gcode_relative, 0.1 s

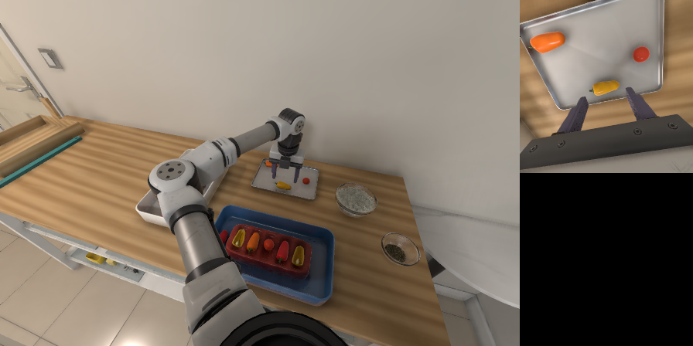R 799 81 35, 0 -1 -100, -3 -100 1, 68. Base. Head 16 43. Camera 250 22 561, 71 20 -68, 27 -96 0

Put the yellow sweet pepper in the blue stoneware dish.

G91 G1 X-0.2 Y-0.1 Z-10.7 A0.1 B-0.1 C0.2 S65.2
